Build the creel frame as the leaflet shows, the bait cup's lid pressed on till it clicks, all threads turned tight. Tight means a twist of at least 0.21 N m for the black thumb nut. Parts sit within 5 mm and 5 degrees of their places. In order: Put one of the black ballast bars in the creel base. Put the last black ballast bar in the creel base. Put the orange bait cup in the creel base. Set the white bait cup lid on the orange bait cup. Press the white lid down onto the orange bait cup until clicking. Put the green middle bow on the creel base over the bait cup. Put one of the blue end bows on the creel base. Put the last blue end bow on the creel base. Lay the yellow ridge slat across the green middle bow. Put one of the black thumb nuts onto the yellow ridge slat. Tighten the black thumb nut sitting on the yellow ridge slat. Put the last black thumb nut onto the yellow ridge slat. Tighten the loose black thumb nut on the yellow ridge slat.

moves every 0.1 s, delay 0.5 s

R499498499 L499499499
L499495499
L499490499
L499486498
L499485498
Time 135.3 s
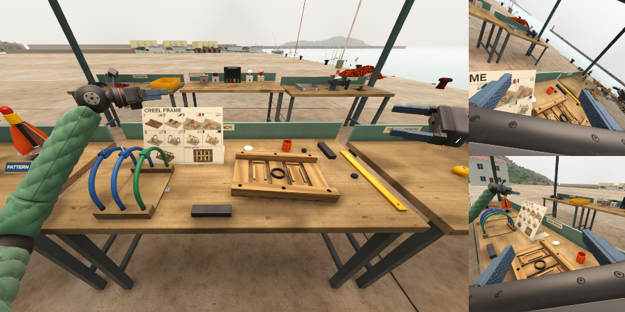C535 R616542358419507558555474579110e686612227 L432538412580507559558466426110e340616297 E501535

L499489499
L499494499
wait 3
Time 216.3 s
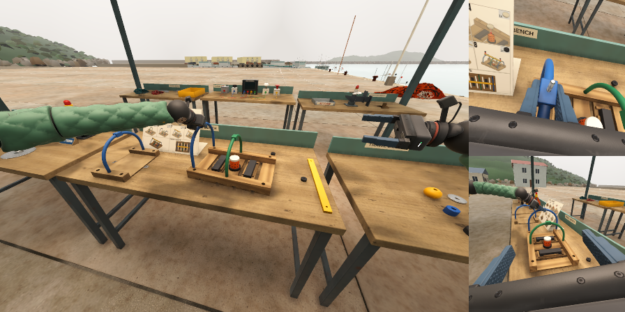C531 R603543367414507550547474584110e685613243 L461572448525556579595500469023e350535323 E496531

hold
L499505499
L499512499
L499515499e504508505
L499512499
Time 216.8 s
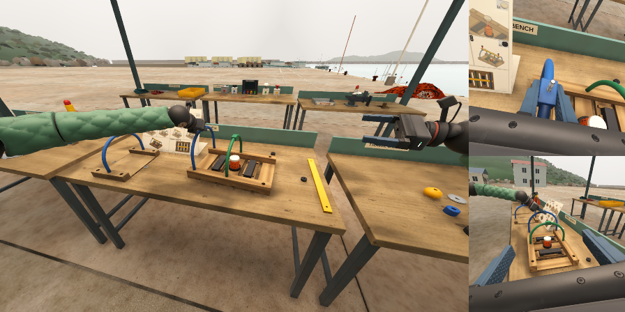C531 R603543367414507550547474584110e685613243 L461577448526556579595499469023e350537323 E496531

L499508498
L499505498501500500519
hold
L499500499500500500500
hold
hold
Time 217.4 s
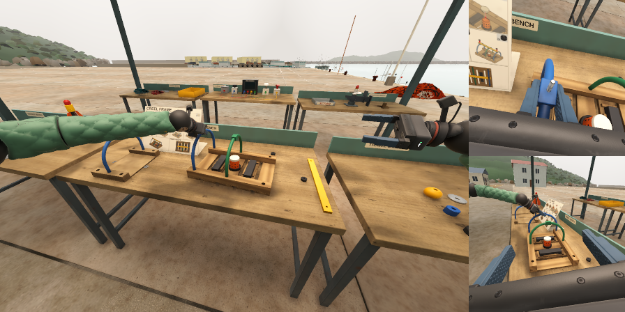C531 R603543367414507550547474584110e685613243 L461582448526556578595499469023e350540323 E496531

hold
L499486499
L498471499e503488501
L494455498e502478498
L487451497e499476494
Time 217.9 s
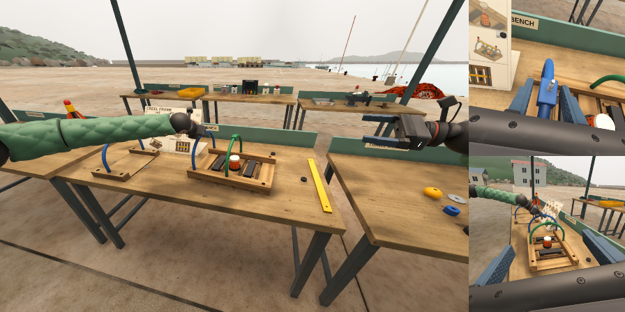C531 R603543367414507550547474584110e685613243 L461584448526556579595500469042e350541323 E496531

L470460496500499500500e488485485
L453477495500499500506e480494478
L441491495500499500500e474503473
L439497494500499500500e474507472
L438499494500498500500e475508472
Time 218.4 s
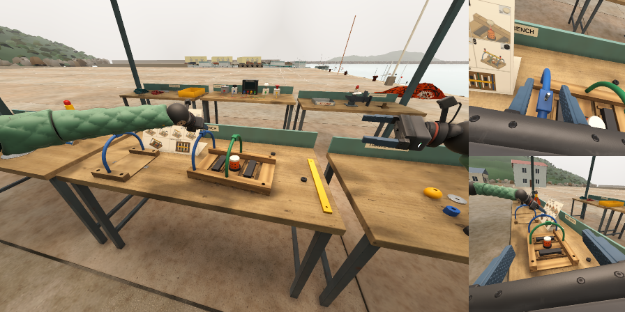C531 R603544367414507550547474584110e685614243 L459572448526556579595500469042e349536322 E496531

L440499494e478506473
L441499494500499500500e479508473
L441500494500499500500e481508474
L441500494500498500500e483507475
L440500494e484507475
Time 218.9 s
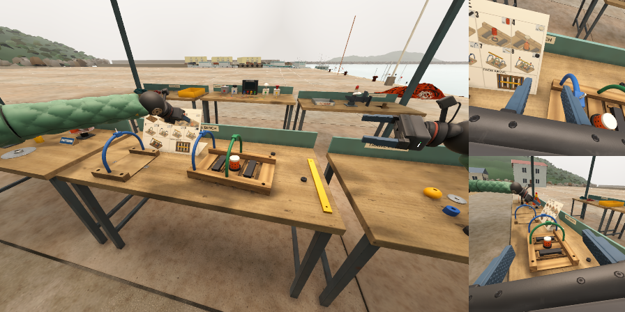C531 R603543367414507550547474584110e685613243 L434564446524556579596500471048e338533309 E496531

L440500494e486508477
L439500494500499500500e487509478
L440499494500498500500e489510481
L439499494e490507481
L441500494500499500500
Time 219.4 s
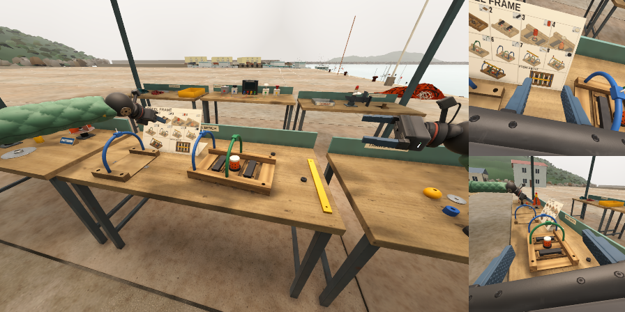C531 R604544367414507550547474584110e685614243 L404564443522556580596500474048e326536293 E496531

L439500494500498500500
L441502494
L444504495
L457510495500499500500e497505494
L472514497
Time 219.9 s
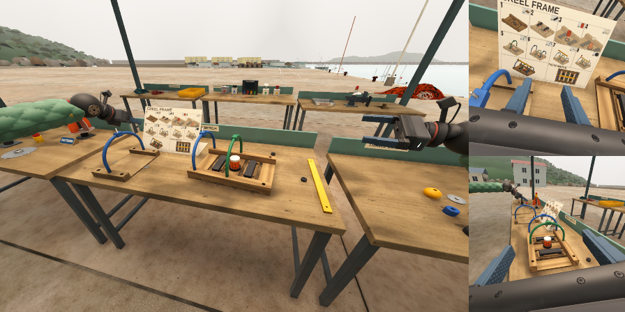C531 R604544367414507550547474584110e685614243 L373564441520556580597500475048e319540279 E496531

L488509498
hold
L501498499
hold
hold
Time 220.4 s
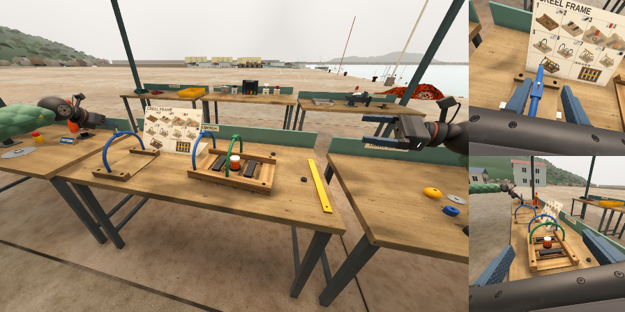C531 R604543367414507550547474584110e686614244 L347568439519556580597499477048e315544270 E496531

hold
L501498499
L502498499
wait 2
L501498498
hold
L500502501
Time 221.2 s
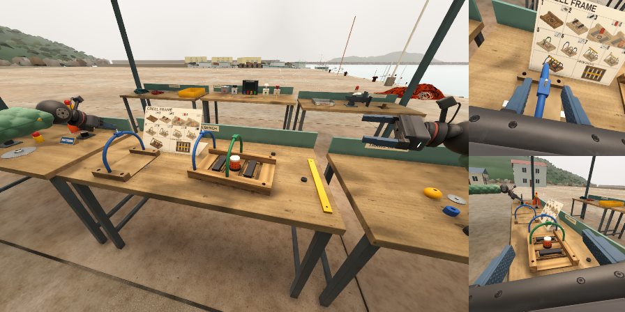C531 R604543367414507550547474584110e685614244 L345570438519556580597500478048e314545269 E496531

L500510507
L502519512
L503527516
L503528515
L504522512
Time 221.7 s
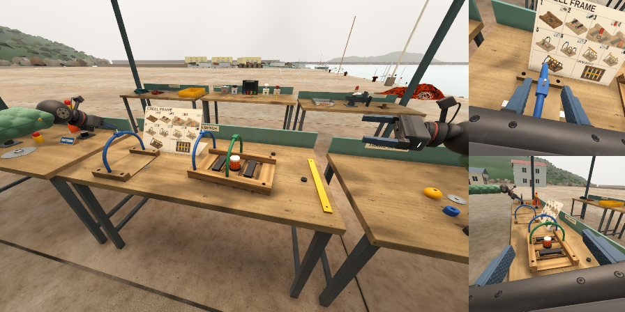C531 R604543367414507550547474584110e685614244 L346570438519556580597500478048e314545269 E496531

L502513507
L502507504501500501500
L501503501
hold
L500499499
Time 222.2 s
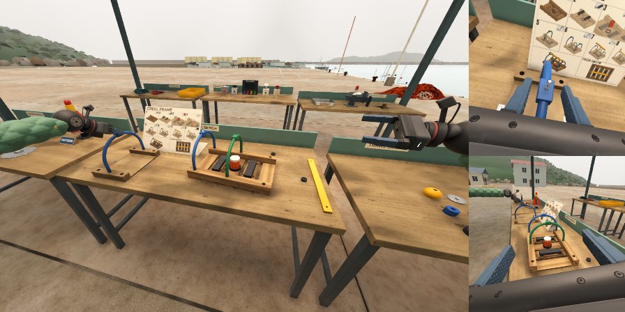C531 R604544367414507550547474584110e685614243 L347582445519557580597499478048e316547275 E496531

L500499499500500500460
L500499499500500500460
L500498499500500500460
L500498499500500500466
hold
hold
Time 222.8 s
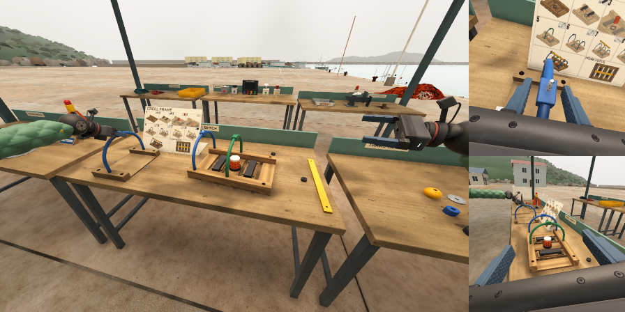C531 R604543367414507550547474584110e685614244 L347585447518556581597501478048e317549277 E496531

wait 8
L500488498
L500478498
L500471498e503490506
L503470499
L514467497
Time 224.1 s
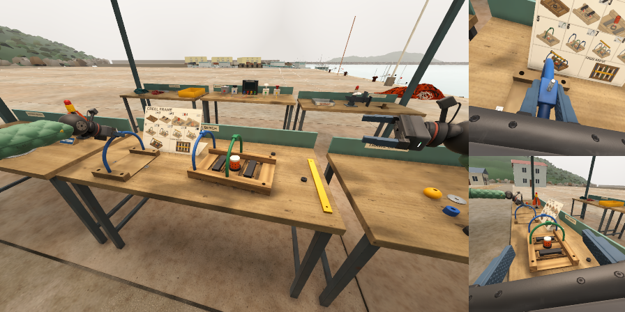C531 R604543367414507550547474584110e685614243 L347585447518556581597500478023e317549278 E496531

L528468495
L541469493
L549473492500501500500
L554475492e507488512
L553477492e508486513
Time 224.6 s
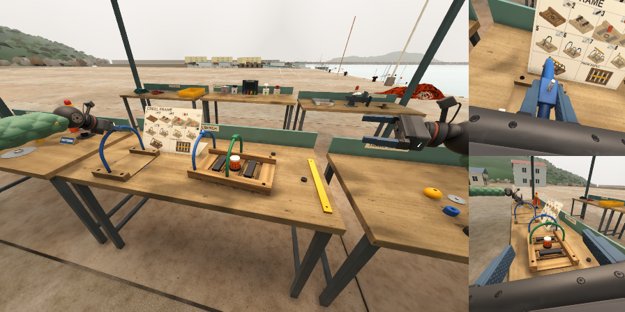C531 R604543367414507550547474584110e685614243 L347575447518556581597500478023e317545277 E496531

L553477492500501499500e509486515
L553477491e510486516
L552477491500501500500
L554477491
L552477492500501500500
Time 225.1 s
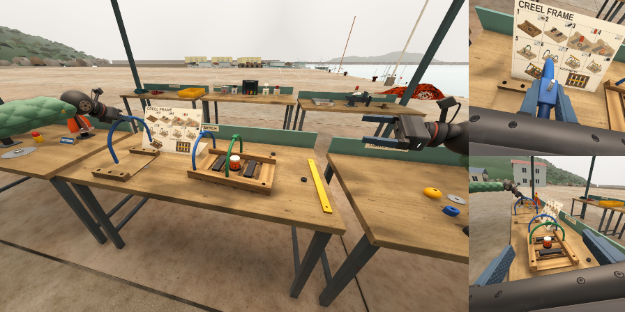C531 R604544367414507550547474584110e685614243 L371561444519556581597501477023e320538280 E496531

L553477492e516485523
L552477491500501500500e517482522
L552477491501501500500e518481522
L553477491
L552477491500501500500
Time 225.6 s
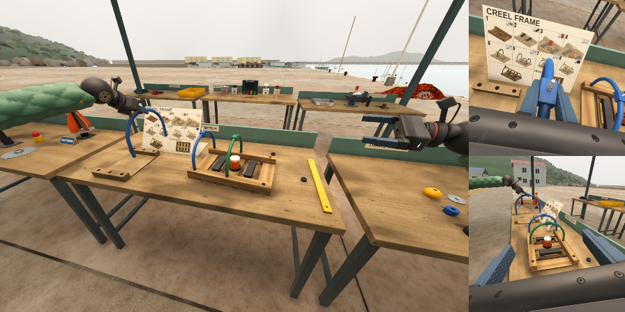C531 R604544367414507550547474584110e685614243 L395551440520556580597500476023e323533286 E496531

L551478491
L552478492500501500500e525482526
L554480491e527480526
L555483490501501500500e529481526
L556489490e530486528
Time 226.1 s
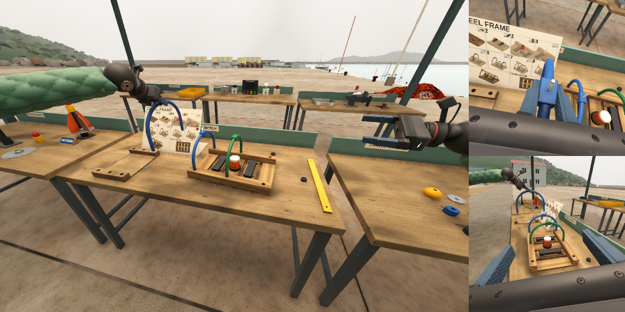C531 R604544367414507550547474584110e685614243 L423540437521556580597500475023e331524296 E496531

L556494491500501499500e532488529
L555498491e533489529
L556501491500501500500e535490529
L556502491e537491529
L557503490500501500500e539492529
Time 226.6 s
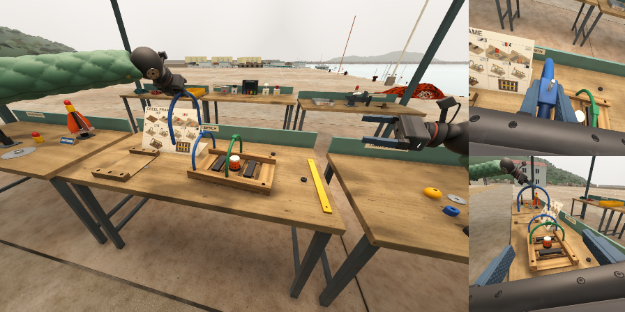C531 R604544367414507550547474584110e685614243 L450530433522556580596501473023e342514307 E496531

L556503490e540493528
L554504491500501500500e541494527
L553509491e542497527
L551515491501501500500e541501526
L548524491e539507526
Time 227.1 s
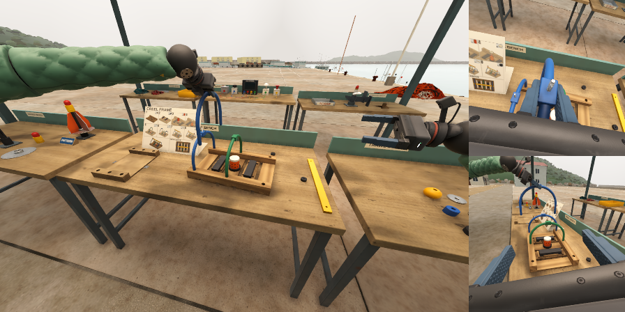C531 R603544367414507550547474584110e685613243 L479530429523556580596500472023e358507320 E496531

L545531492500501499500e539512526
L542535493e537516525
L542537493500501500500e539518525
L542538492500501500500e540519524
L540537492e540519522
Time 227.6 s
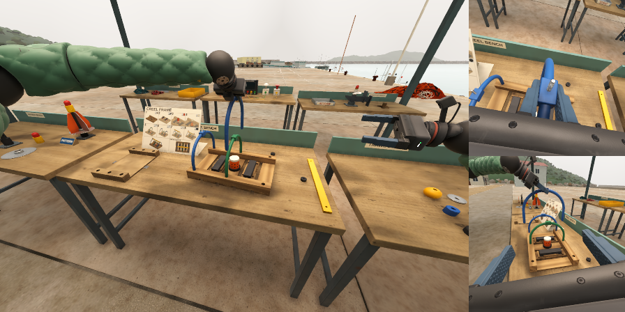C531 R603544367414507550547474584110e684613243 L507535425524556579596501471023e377504332 E496531

L539537493500501500500e540521521
L536536493e539522519
L526532494e530521515
L513524496e519518510
L503512498e510512506
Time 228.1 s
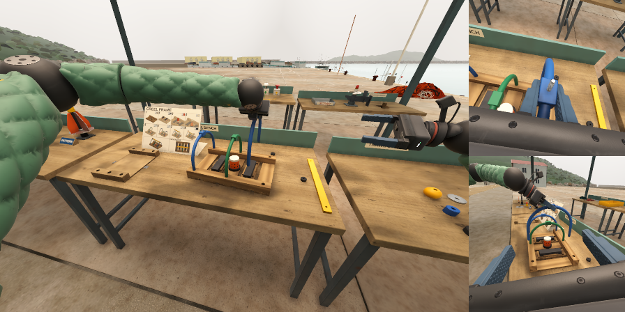C531 R603544367414507550547474584110e684613243 L530553422525556579595500470023e395510343 E496531

L500503499e507508504
L499498499e504503502
hold
L499499499
L499503500
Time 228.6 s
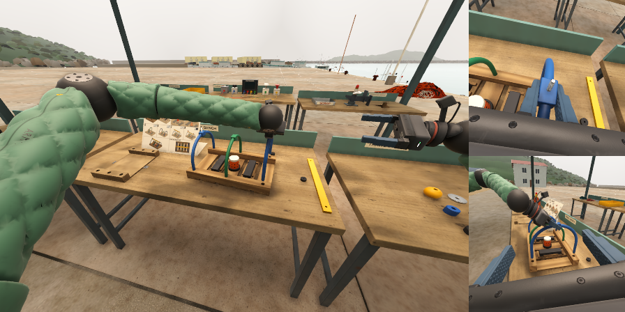C531 R603544367414507550547474584110e684613243 L545571419525556579595500469023e409518351 E496531

L499508500
L499511500
L499509499
L499504499
hold
